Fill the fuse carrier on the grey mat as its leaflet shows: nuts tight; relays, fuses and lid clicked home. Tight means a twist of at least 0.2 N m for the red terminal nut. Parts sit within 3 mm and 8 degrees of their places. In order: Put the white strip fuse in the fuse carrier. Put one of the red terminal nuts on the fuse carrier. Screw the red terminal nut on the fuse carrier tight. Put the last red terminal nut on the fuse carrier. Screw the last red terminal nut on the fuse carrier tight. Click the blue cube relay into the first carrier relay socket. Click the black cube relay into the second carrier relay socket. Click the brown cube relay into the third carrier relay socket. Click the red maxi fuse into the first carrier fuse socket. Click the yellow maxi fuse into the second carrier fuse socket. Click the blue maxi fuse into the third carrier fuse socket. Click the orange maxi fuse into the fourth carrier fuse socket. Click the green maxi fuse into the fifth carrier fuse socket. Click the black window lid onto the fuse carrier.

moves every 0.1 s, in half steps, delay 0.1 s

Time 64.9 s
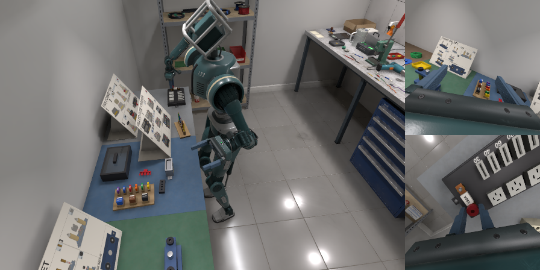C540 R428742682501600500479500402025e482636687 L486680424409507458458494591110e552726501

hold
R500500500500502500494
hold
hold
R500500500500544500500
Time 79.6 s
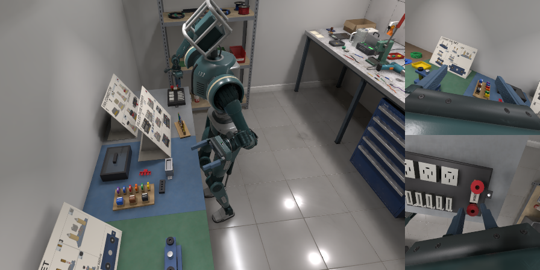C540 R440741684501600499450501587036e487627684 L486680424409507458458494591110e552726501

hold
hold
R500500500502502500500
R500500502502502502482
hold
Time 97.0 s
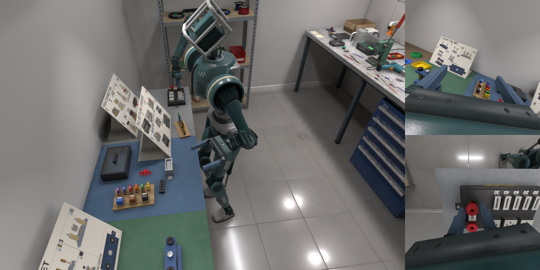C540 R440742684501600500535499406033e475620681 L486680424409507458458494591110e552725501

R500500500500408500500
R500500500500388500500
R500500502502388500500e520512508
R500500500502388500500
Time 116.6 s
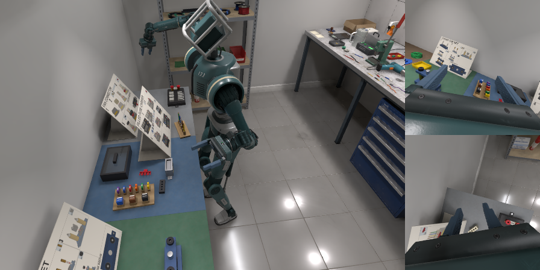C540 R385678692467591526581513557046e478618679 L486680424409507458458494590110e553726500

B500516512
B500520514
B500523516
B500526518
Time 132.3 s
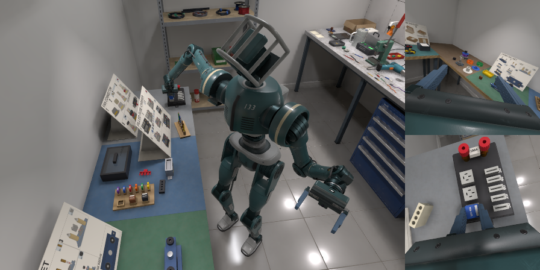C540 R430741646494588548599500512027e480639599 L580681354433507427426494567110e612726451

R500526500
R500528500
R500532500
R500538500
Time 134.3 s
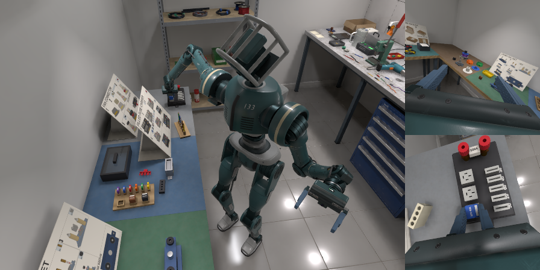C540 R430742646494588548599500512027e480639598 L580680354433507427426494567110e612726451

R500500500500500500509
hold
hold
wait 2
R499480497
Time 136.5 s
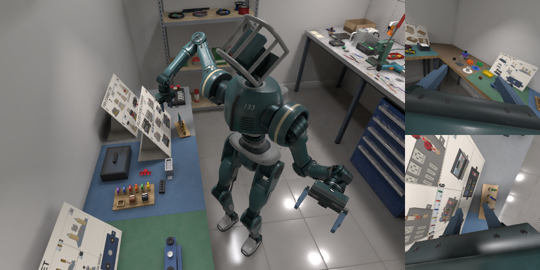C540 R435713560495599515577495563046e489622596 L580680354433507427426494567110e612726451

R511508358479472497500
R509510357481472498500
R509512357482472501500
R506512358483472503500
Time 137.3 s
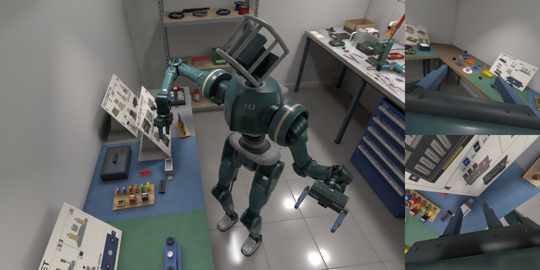C540 R438718500492599487545515588046e453654584 L580680354433507427426494567110e612726451

R492518361493472515500
R487518363496470518500
R482520365499470522500
R469524368505470524500
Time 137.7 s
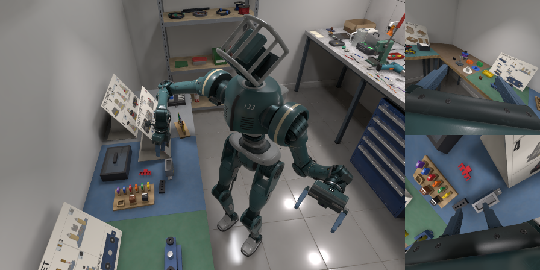C540 R435722471484597481524522595046e439675559 L580680354433507427426494567110e612726451

R461528371510470526500
R454532377517470532500
R450536381520472533500
R450544392521474531500
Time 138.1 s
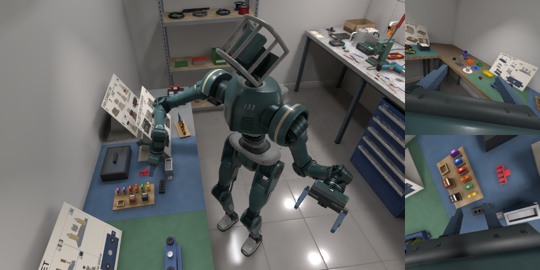C540 R426728444469594485499515599046e435684530 L580680354433507426426494567110e612726451

R456550408519478526500
R469550438513484519500
R481544465508490512500
R492528488
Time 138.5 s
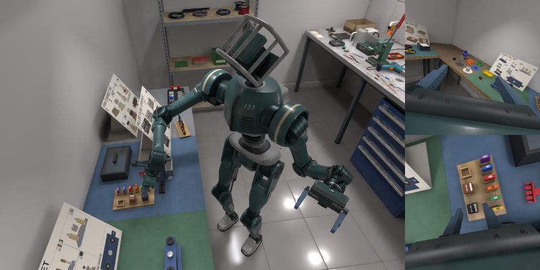C540 R419737427455589491484501599046e438686508 L580680354433507426426494567110e612726451

hold
hold
R499502502
hold
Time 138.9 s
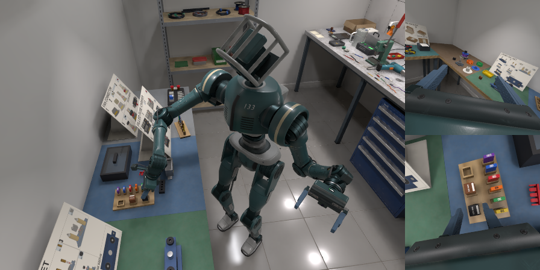C540 R418740426454589491483501599046e439687506 L580680354433507427426494567110e612726451

hold
hold
R499500502
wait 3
R500516500
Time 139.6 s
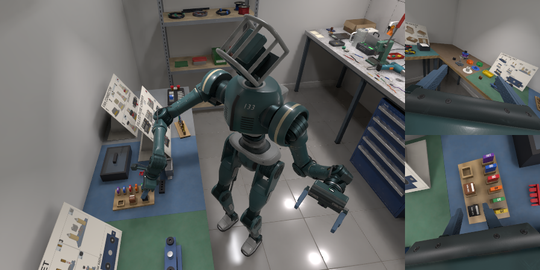C540 R418740427454589491483501599046e439687506 L580680354433507427426494567110e612726451

R501534498
R503540499
R501534498
R500520500501500503500
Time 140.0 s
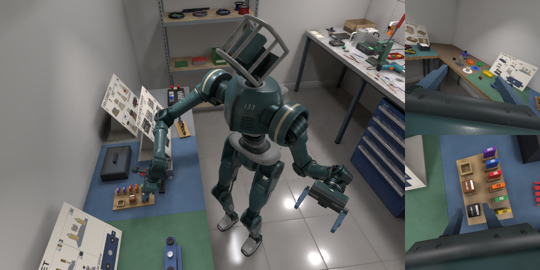C540 R418745426454589491483501599046e440689506 L580680354433507427426494567110e612726451

R500508500
R500500500500500500500
R500500500500500500473
R500500500500500500500
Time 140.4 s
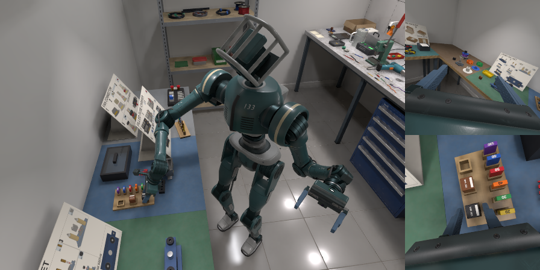C540 R418748426454588492483500599046e441690505 L580680354433507427426494567110e612726451

R500500500
hold
hold
hold
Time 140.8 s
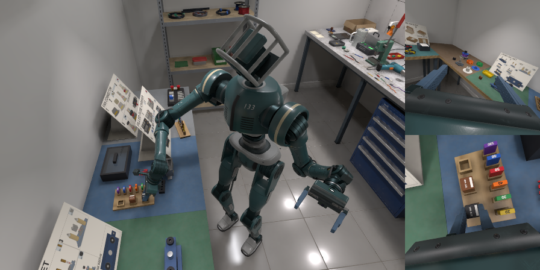C540 R418748426454588492483500599027e441690505 L580680354433507427426494567110e612726451

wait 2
R499478502
R502454505498500499500
R505430522497504497500e477468527
R508418545494508493500
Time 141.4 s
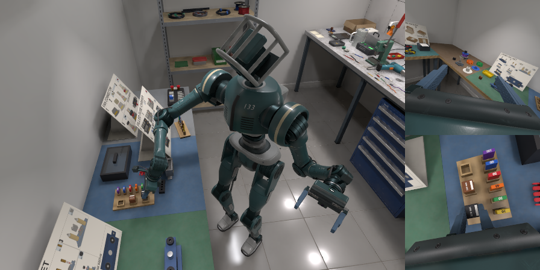C540 R418742427454588491483501599027e440688506 L580680354433507427426494567110e612726451

R509408568491512491500
R514408585488516488500
R517410595486518487500
R519412600487518485500
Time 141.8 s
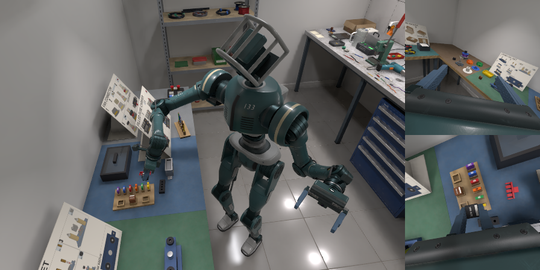C540 R421723442459590488493510599027e434682520 L580680354433507427426494567110e612726451

R519418605489520486500
R519424609491522485500
R518434616492522483500
R518444622494524484500
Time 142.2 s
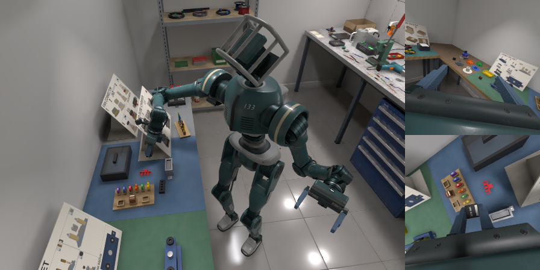C540 R425706464466593486508518598027e433675541 L580680354433507427426494567110e612726451

R519456629498526486500
R520466632500526485500
R520476636503528484500
R519486638506530487500
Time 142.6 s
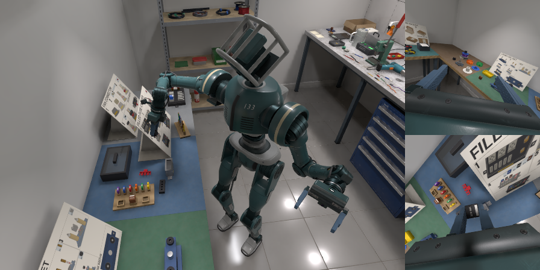C540 R429697491474596489528518594027e440665566 L580680354433507427426494567110e612726451

R519496640508530488500
R518504637509530489500e619410597
R518510637511530490500e622422574
R517516639515530491500e620434556
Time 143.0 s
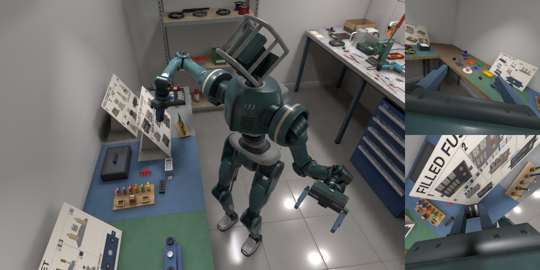C540 R433697520480598500549510587027e462646590 L580680354433507427426494567110e612726451

R515520638516528494500
R515524638516528494500
R513524637517530497500
R510524638517530497500
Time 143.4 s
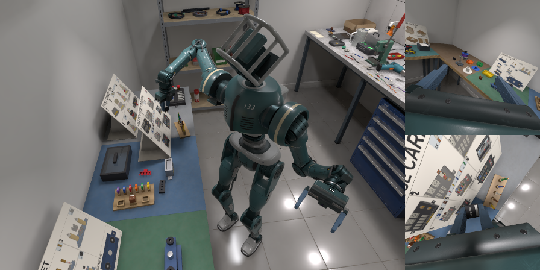C540 R436701549487598514566498575027e487633599 L580680354433507427426494567110e612726451

R509524637516528498500e567476502
R507526637517528501500e555484500
R502526637516528503500e542488499
R498524637514526502500e527494499
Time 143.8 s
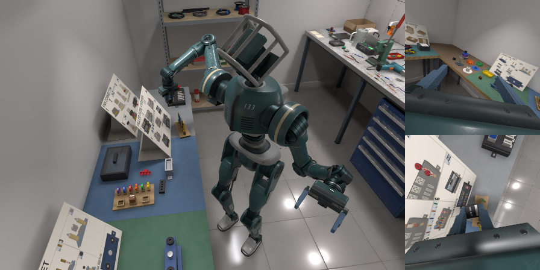C540 R438707578492596527580490559027e502627600 L580680354433507427426494567110e612726451

R494524635514526504500
R492524635513526506500
R487524632512524508500
R482524632509524509500
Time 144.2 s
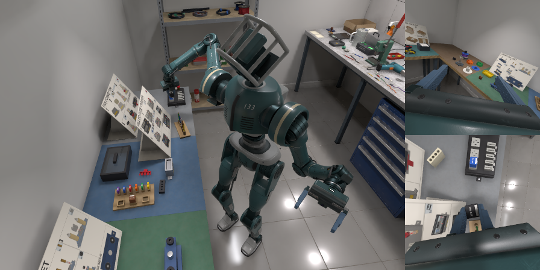C540 R437712607495593537590488541027e506627600 L580680354433507427426494567110e612726451

R477526630509524510500e483530510
R473530628506522511500e477540512
R470538625506520511500e462546511
R470548620506520511500e450550508
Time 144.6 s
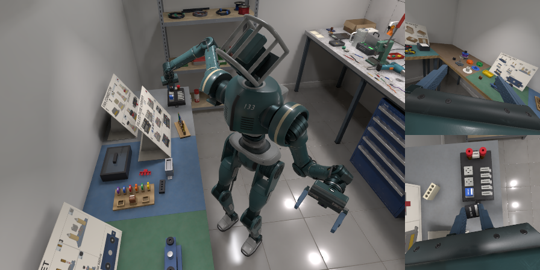C540 R433718635496591542597493525027e503632601 L580680354432507427426494567110e612726451

R474560602507518510500e447556505
R477570580505514509500
R482564549504508506500
R488550523
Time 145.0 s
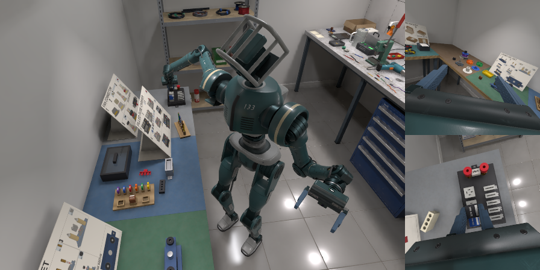C540 R430731655496589546599498513027e492643603 L580680354432507427426494567110e612726451

R491528505
R494510499
hold
hold
hold
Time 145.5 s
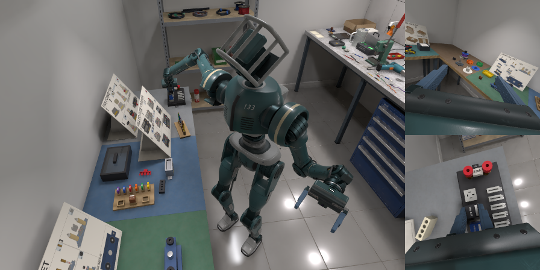C540 R428736657495588547599499513027e488648602 L580680354433507427426494567110e612726451

hold
R499500497
R499498497
hold
hold
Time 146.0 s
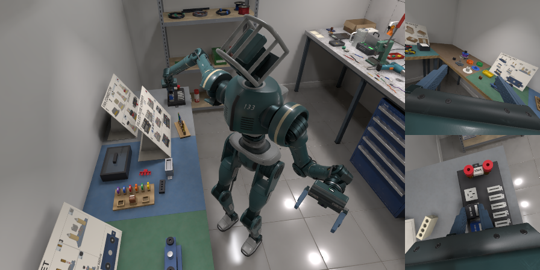C540 R428736657495588547599499513027e488648602 L580680354433507427426494567110e612726451

hold
R500504500
R500508500500502500500
R498510499
R497510501
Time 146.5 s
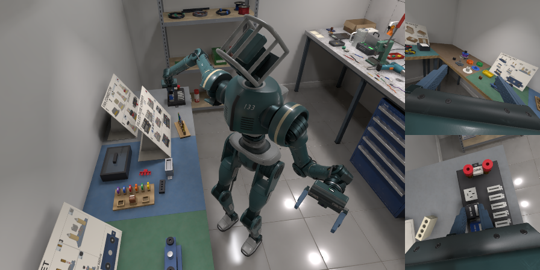C540 R428737657495588547599499512027e487648602 L580680354433507427426494567110e612726451

R499510502
R502512501
R500512500501500503500
R500512500
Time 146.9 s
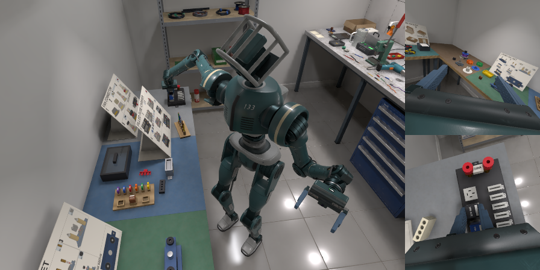C540 R428739657495588547599499512027e486649602 L580680354433507427426494567110e612726451

R500510500500500500500
R500512500
R500514500
R500518500
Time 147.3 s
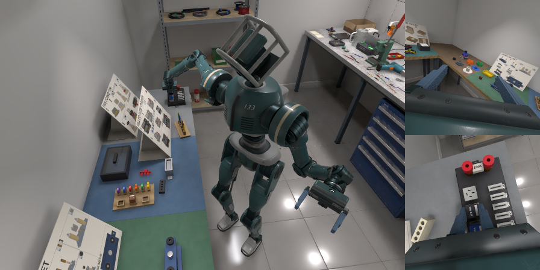C540 R428741657495588547599500512027e485650602 L580680354433507427426494567110e612726451

R500520500
R500524500
R500528500
R500530500
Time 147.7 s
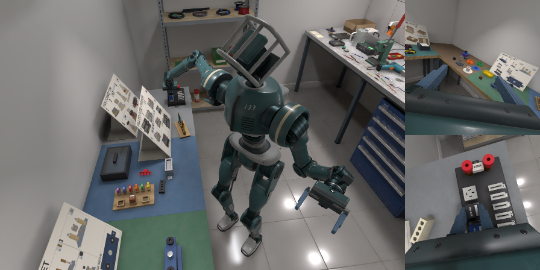C540 R428741657494588548599500512027e485650602 L581681354433507427426494567110e612726451

R500534500
R500534500
R498538499e492522499
R496508505498500499500
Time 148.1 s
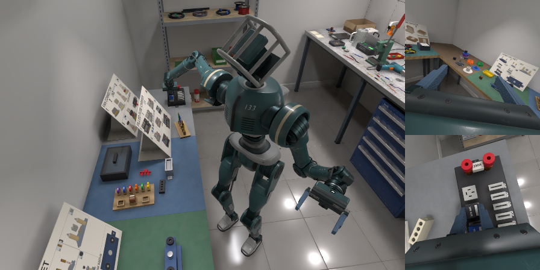C540 R428742657494587548599500512027e484651601 L581681353433507427426494567110e612726451

R499508502 L494494508
R499508502
hold
hold
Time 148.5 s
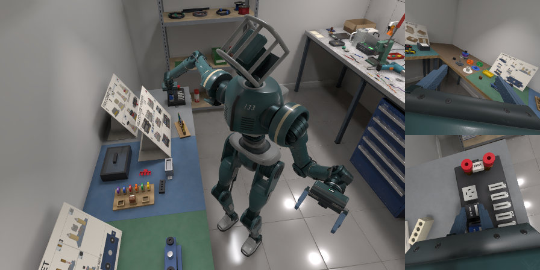C540 R428742657495588548599500512027e485651602 L580681354433507427426494567110e612726451

hold
R499502502500500500500
hold
hold
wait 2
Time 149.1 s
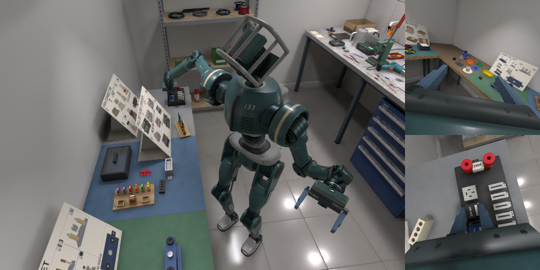C540 R428742657495588548599500512027e485651602 L580680354433507427426494567110e612726451

R500500500
hold
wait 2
R500502500500500500510
R500502500500500500509
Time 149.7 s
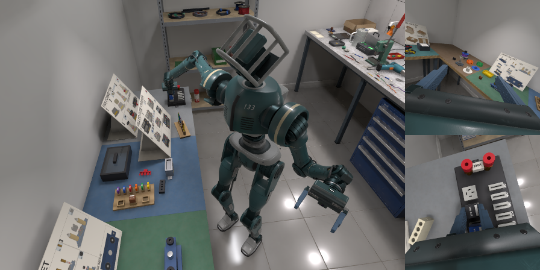C540 R428742657495588548599500512027e485651602 L580680354433507427426494567110e612726451

hold
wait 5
R502500501498500499500
hold
R501500503498500499500
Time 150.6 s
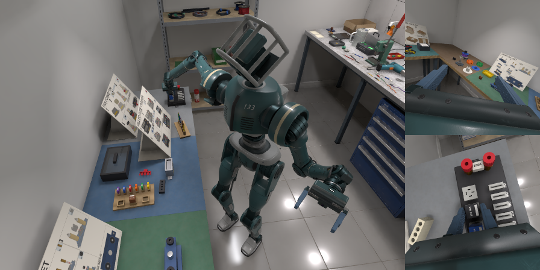C540 R428743657495588548599500512036e485651602 L580680354433507427426494567110e612726451

hold
hold
R500482496
R499460488
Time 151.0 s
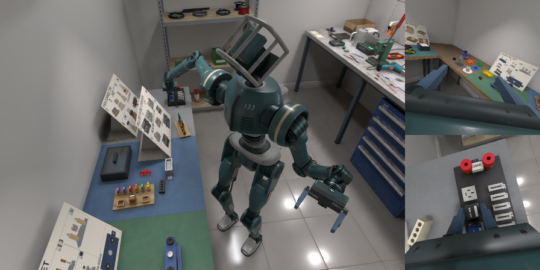C540 R428742657495588547599499512036e485651602 L580680354433507427426494567110e612726451

R498438466499496502500
R494426440497490503510e546450505
R490422414497488503500e549450502
R489426397495486502500
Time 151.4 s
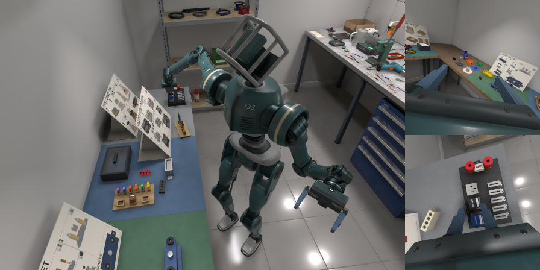C540 R427731650493589546599501515041e491643602 L580680354433507426426494567110e612726451

R487432387495484502500
R487436382495484502500
R488444379494484504500
R490450375492484503500e521482496
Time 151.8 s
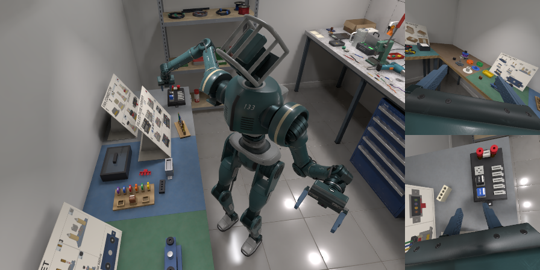C540 R425716627486590542597503525046e500633601 L580680354433507426426494567110e612726451

R492458371490482502500e512494499
R495466369489480500500
R497474365487478499500
R498480363485476500500
